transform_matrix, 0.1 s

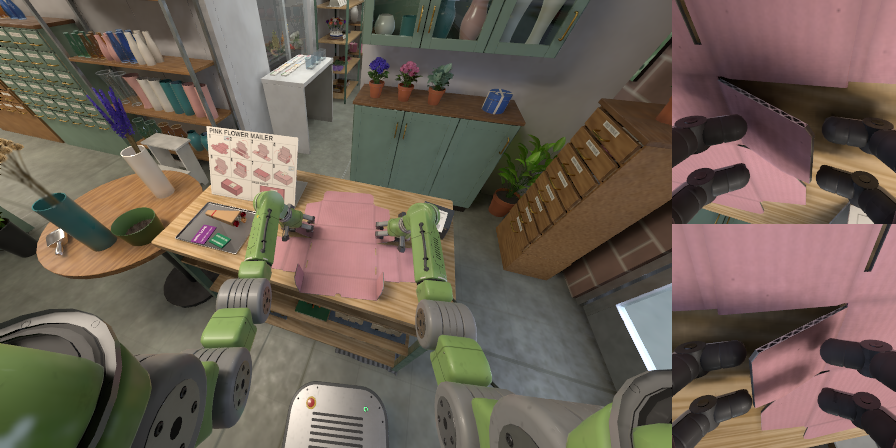R 680 -149 16, 40 24 -89, -8 97 22, 44, tips 19 -30 131, 18 30 131, -18 30 131, -18 -30 131. L 688 198 17, 39 -25 -89, 12 97 -22, 45, tips 19 30 131, 18 -30 131, -18 -30 131, -18 30 131. Base. Camera 113 7 730, 64 6 -76, 9 -100 0
right matrix: -0.915 -0.081 0.396 0.680 0.016 0.972 0.236 -0.149 -0.404 0.222 -0.888 0.016; gripper: 0.044; thumb: 0.019 -0.030 0.131; index: 0.018 0.030 0.131; middle: -0.018 0.030 0.131; ring: -0.018 -0.030 0.131
left matrix: -0.914 0.118 0.389 0.688 0.018 0.968 -0.251 0.198 -0.406 -0.222 -0.886 0.017; gripper: 0.045; thumb: 0.019 0.030 0.131; index: 0.018 -0.030 0.131; middle: -0.018 -0.030 0.131; ring: -0.018 0.030 0.131
base: 0.000 0.000 0.000

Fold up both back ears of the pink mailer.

right matrix: -0.914 -0.080 0.398 0.680 0.017 0.972 0.234 -0.125 -0.406 0.221 -0.887 0.027; thumb: 0.019 -0.029 0.130
left matrix: -0.912 0.119 0.393 0.687 0.018 0.968 -0.250 0.174 -0.410 -0.221 -0.885 0.028; thumb: 0.019 0.031 0.131; index: 0.018 -0.031 0.131; middle: -0.018 -0.031 0.131; ring: -0.018 0.031 0.131
